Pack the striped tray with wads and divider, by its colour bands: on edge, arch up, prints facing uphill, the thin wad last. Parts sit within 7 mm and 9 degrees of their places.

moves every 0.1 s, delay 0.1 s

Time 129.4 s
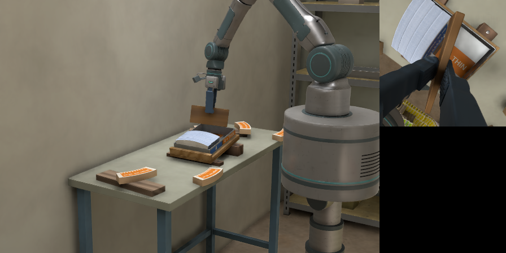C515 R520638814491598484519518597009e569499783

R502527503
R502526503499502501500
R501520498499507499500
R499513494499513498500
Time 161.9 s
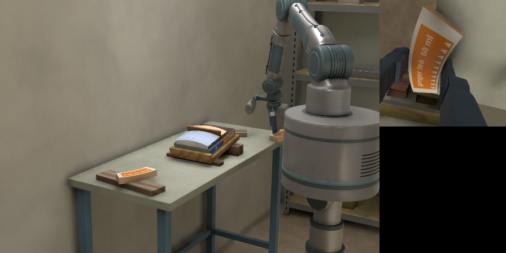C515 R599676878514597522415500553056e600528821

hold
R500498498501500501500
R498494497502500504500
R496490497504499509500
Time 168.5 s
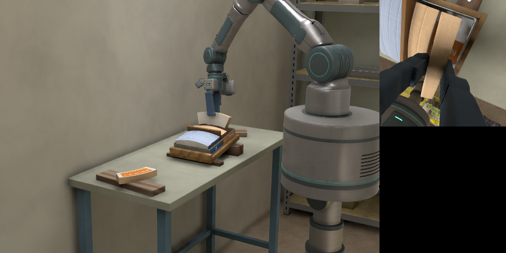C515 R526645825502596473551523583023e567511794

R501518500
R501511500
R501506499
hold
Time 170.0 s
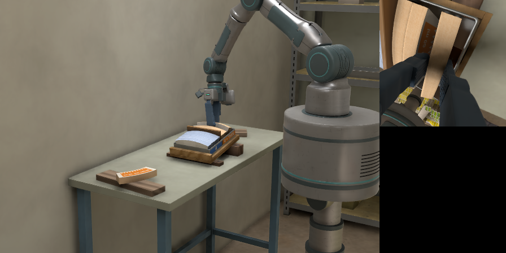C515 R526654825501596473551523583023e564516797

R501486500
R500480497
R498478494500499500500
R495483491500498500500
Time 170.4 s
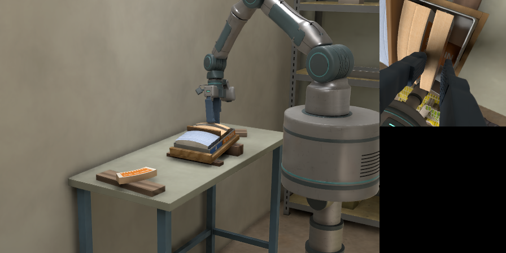C515 R526649825501596473551523583028e566513795

R491489487500497500500
R484489478501494501500
R476486468501490501500
R467490458502487502500
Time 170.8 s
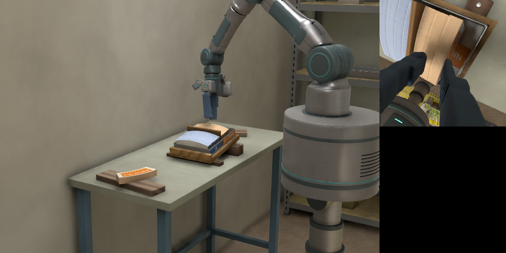C515 R522643820502596474547522585028e565509790

R461497451503485503500
R459502448503483504500
R458503447502483505500
R458504447502484505500
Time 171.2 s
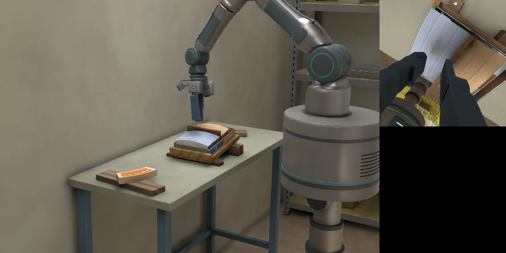C515 R507642801504598478527520594028e556506777

R458504447503484506500
R458505447503484507500
R458506447502484507500
R458507448502485507500
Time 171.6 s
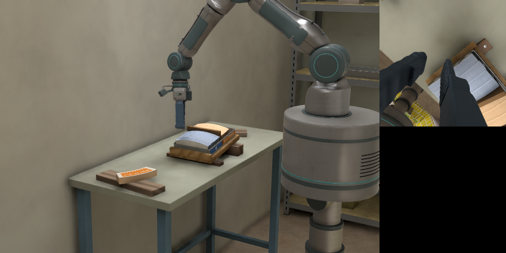C515 R489644778502599484502516599028e546508763

R457508448503485508500
R457509448502486509500
R457509447502487509500
R457510448502487510500
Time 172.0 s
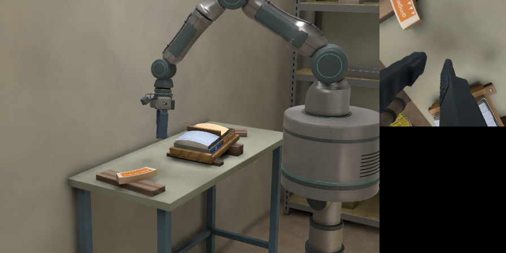C515 R471648756495599487478512597028e538513750

R457511447502487510500
R457512448501488510500
R459511451501489510500
R468509462501492509500
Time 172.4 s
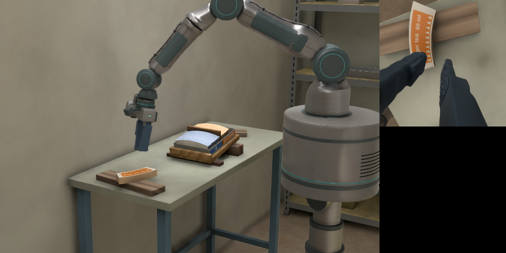C515 R452653733485598488459505591028e530522737

R479505475500495507500
R491501489
R497499497
R501499500500500501500
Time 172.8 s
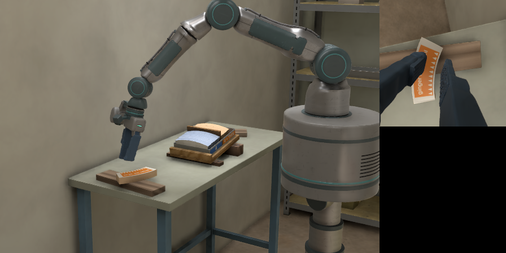C515 R442656721478597488452500587028e527528730

hold
hold
hold
R501498501
hold
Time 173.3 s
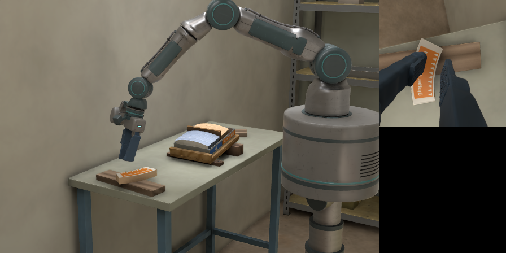C515 R442657721477597488451500587028e527528730

R501498502
hold
hold
hold
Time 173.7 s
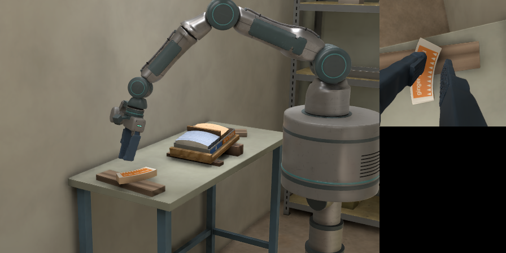C515 R442656722477597488452500587028e527528731

R502500500500500500538
R502502500
R502505500
R501508499
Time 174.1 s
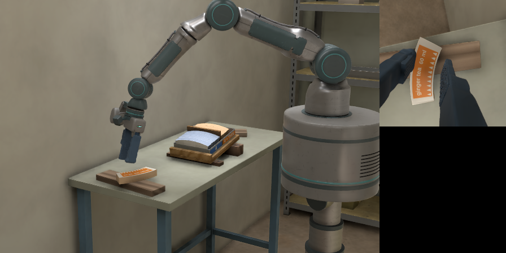C515 R442657722477597488452500587057e527529731

R501510499
R502511499500499500500
R502512500
R501513500
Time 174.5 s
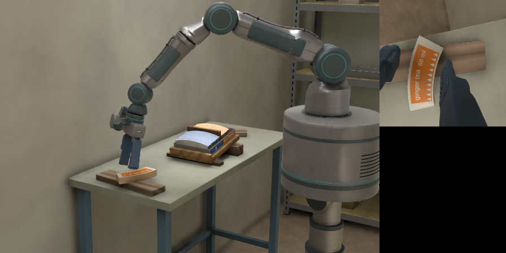C515 R442663722478597487451500587066e526532730

R501515500
R502517499
R503514498
R502507498
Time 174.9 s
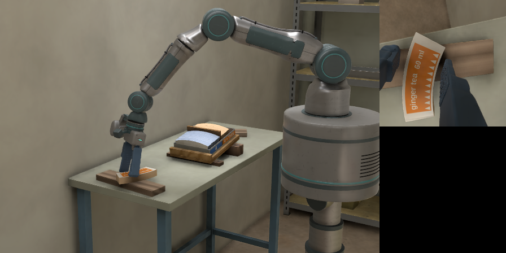C515 R442670722478597487451500587066e524537731

R502501499
hold
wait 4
R502499499
hold
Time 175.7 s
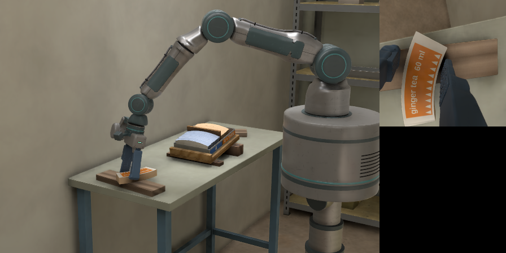C515 R443671721478597487451500587066e523539730

hold
R501498499
hold
hold
R502498500500500500460
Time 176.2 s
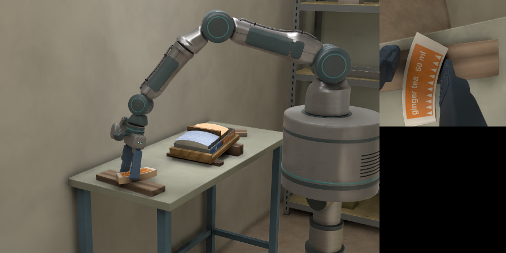C515 R443671721478597487451500587066e523539730

R502498500500500500460
R501498500500500500460
R501499500500500500460
R501499500500500501490
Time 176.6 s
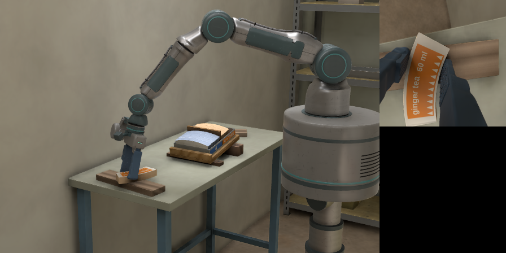C515 R443671721478597487451500587053e523539730

R501499500500500501490
R503495499500500500490
R505489498
R512479493499498500500
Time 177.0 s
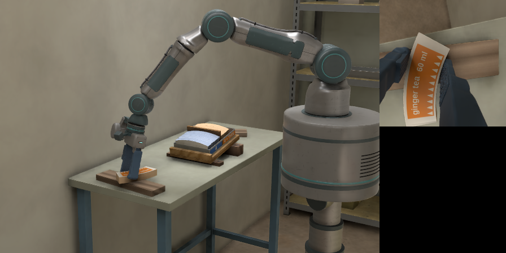C515 R443670721478597487451500587053e523538730

R522470486497495500500
R533469477496492501500
R543476469496489500500
R551490464496488500500
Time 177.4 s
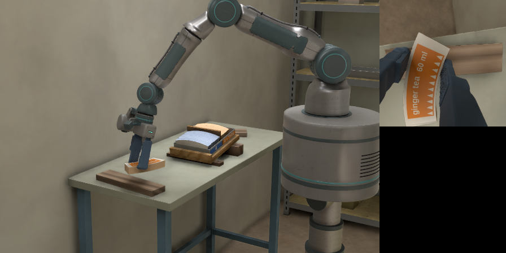C515 R453660714478596482444503583053e529526728

R554503463497487499500
R552517465499487499500
R546528469501488499500
R538535476503489500500
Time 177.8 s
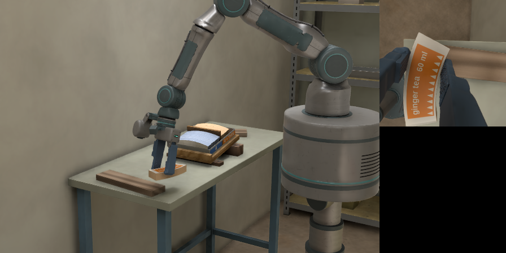C515 R474663699482595476430505571053e534517722

R527534483505491501500
R517526491504494501500
R508515496
R503506500501499500500
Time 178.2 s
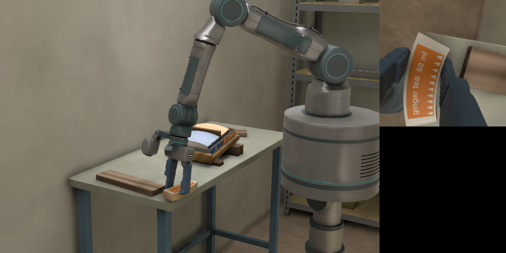C515 R484676693484597480422500563053e531524714

hold
hold
hold
R502501500500500500510
R502501500500500500507
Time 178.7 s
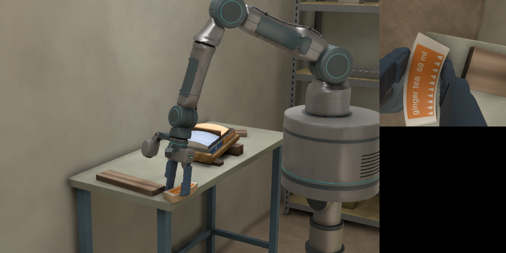C515 R484677693484597479422501562053e530525713

hold
hold
R503496501502501502500
R503492503505501503500
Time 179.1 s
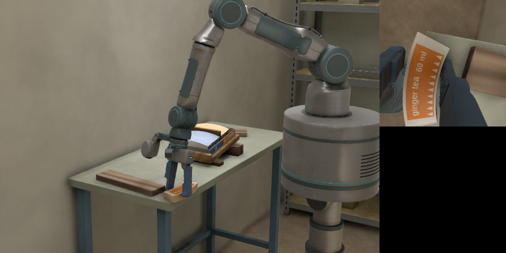C515 R484677693484597480422500563060e530526713

R504487504511500507500
R505483505517500512500
R511484505522499517500
R517489505525497520500
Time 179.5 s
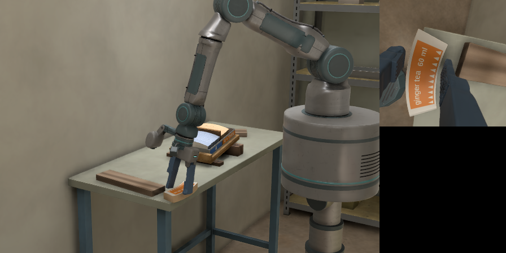C515 R485671695472596498424479561060e534521707

R519494503526497523500
R516496503526498525500
R511498501526500528500
R507498500526503530500
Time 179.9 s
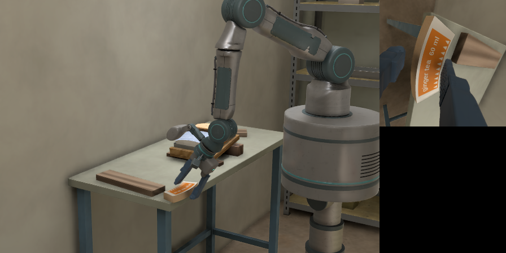C515 R491669696442576528436435542060e541523688

R505498499523504528500
R504498499517503521500
R503498500510502513500
R501498501504501506500
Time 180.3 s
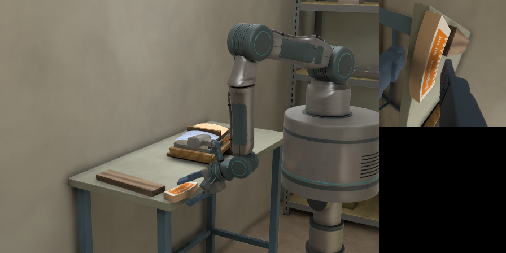C515 R492669696422541548465409521060e545545667

hold
hold
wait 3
R501500500
hold
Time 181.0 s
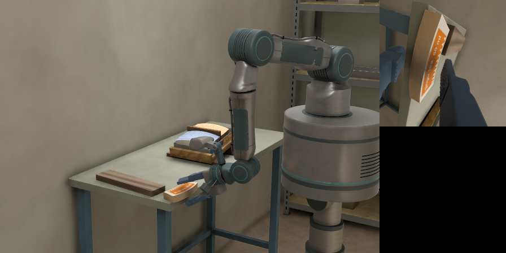C515 R492669696422538549468407520060e545549665

hold
hold
R501499501500500500460
R501499501500500500460
R501499501500500500460
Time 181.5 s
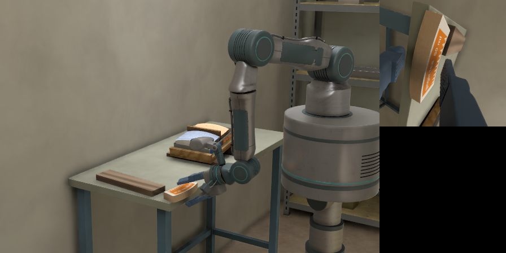C515 R492669696422538549468407520059e545549665

R501498500500500500460
hold
hold
R501495502
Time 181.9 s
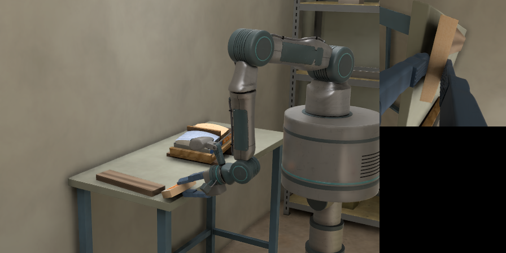C515 R492669696422538549468407520023e545549665

R502489505498501499500
R504479513495502497500
R508468524490504494500
R511462539484507492500
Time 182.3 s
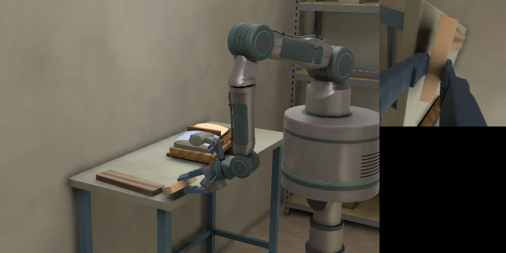C515 R493665698423541549466409523023e545543668

R514462551478511491500
R517465560475515491500
R519467564473518492500
R519470565473520494500
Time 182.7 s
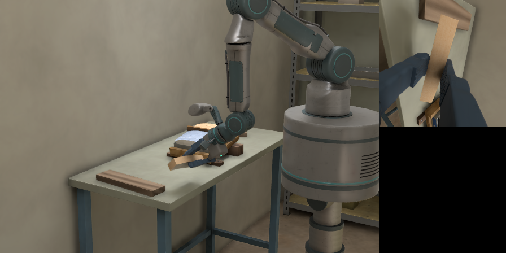C515 R498650718436564543461425554023e545513693

R519472564474522496500
R519475564476522497500
R519478564479522498500
R519481564481522497500
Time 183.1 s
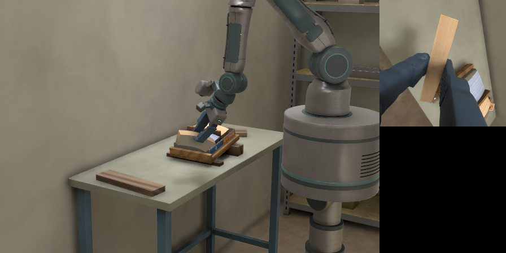C515 R506638745453583530479456587023e556491726

R519483564483522496500
R519486564484522496500
R519489564484521496500
R519492564483520496500
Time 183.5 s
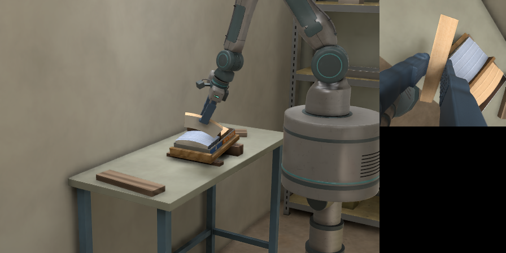C515 R513631771466592519508482598023e570483748

R519496564483518496500
R519500563483516495500
R519501563484514494500
R519503563486512492500
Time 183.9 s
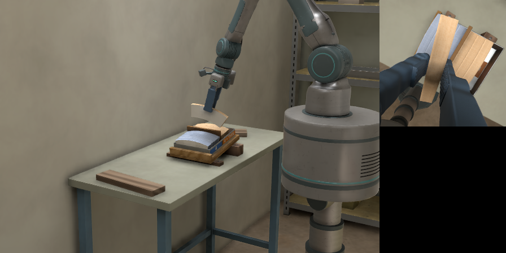C515 R520629798475597502533507594023e576485766

R519505562489510490500
R516506553492508490500
R512505538495505492500
R507503521498503495500
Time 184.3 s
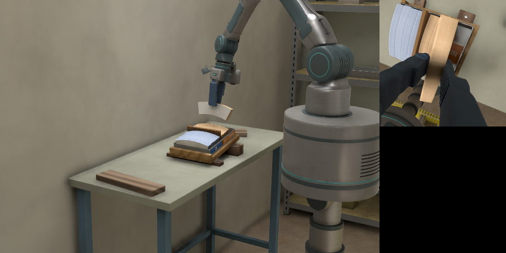C515 R527631824486598487549518585023e576495784

R502500507
R500499500501500499500
hold
hold
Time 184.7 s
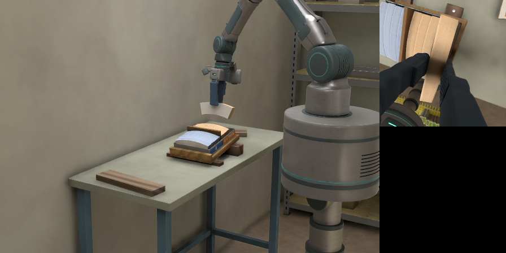C515 R529632830491598485552517584023e576498788

R500503499
R499508499
R499516499501500499500
R499523499501500498500
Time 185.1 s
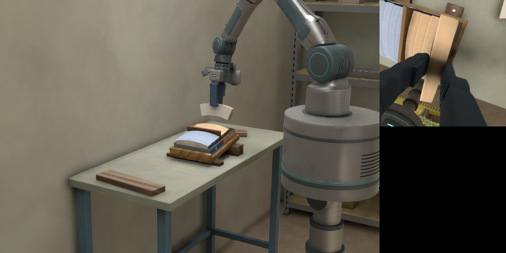C515 R528634830491599485552517584023e575499788

R500527499501500498500
R501527500
R501522501
R501517500
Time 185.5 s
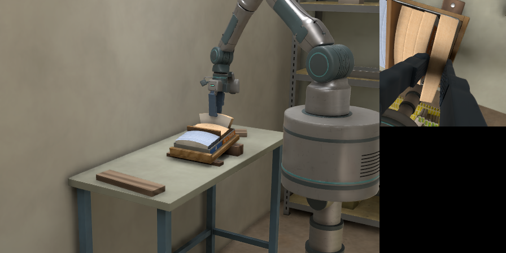C515 R528645830494599486552515584023e570506792

R501510499
R500505499
hold
R501500500
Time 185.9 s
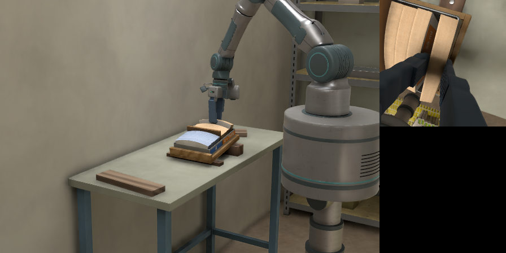C515 R528651830493599486553515584023e569509794

hold
hold
R502499501501499500510
R503497503501499500505
R503492502500500500500
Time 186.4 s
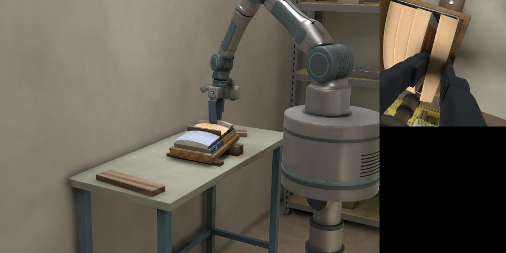C515 R528651830494599487552515584023e569510795

R502485501
R500480497
R498478495500499500500
R498483497501495500500
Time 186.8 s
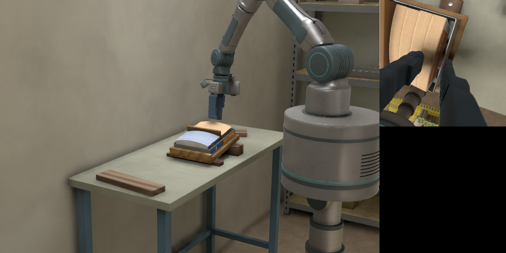C515 R528645830493599487553515584028e570507793

R498490501501490501500
R498492504501480502500
R498490507501470503500
R498494510502460503500
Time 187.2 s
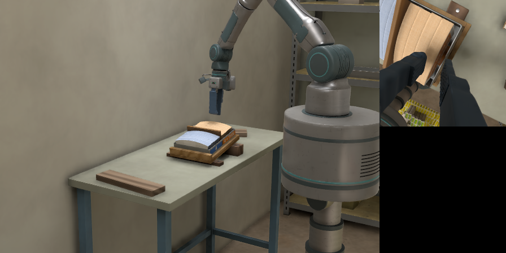C515 R527641831494599487533514593028e571504791

R498501512502454504500
R497506513502451504500
R496507514502450505500
R496507513501449505500
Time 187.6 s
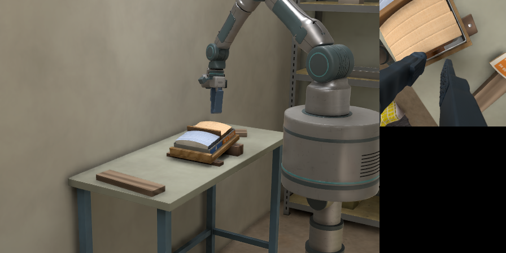C515 R526642837498599486466512593028e570507793

R497506513501449505500
R497506513501450504500
R497506514501450505500
R497506514500449505500
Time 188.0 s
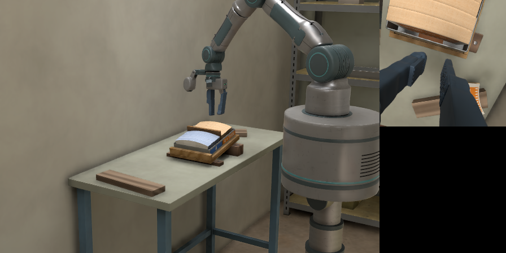C515 R524645843501599486411507546028e567513797

R497506514500449504500
R497506513499449504500
R497507513499450504500
R497507513499450504500
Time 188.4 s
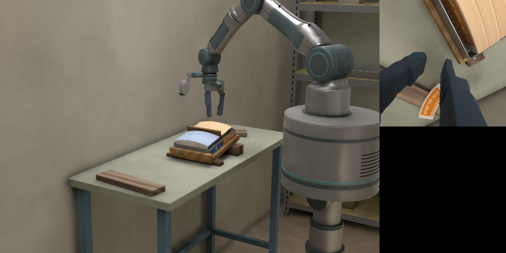C515 R522648849505599487404501472028e565520800

R496506514499449504500
R496506513498449504500
R497506513497449503500
R497507513497449503500
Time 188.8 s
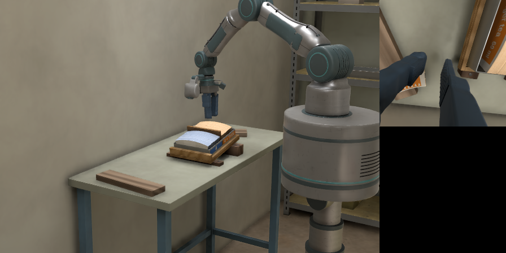C515 R521651855508599488448494415028e563526803

R497506514497450503500
R497506514497450503500
R497506514497449502500
R496506513497449502500
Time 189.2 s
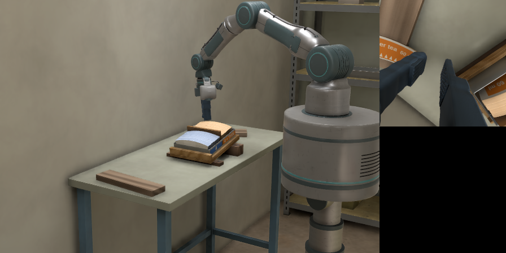C515 R519655861511599490520488403028e561534806

R496506513496450502500
R497506513496450501500
R498506513496452501500
R498505510497462501500
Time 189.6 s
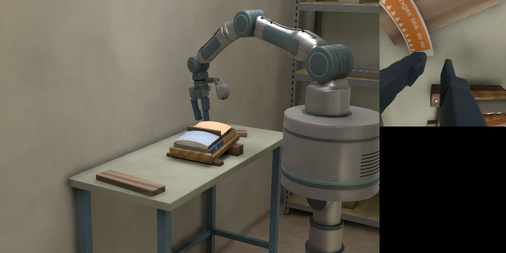C515 R517658867515599493580484443028e559542808

R499502506498475500500
R499500502500488500500
hold
R501499499500500500500
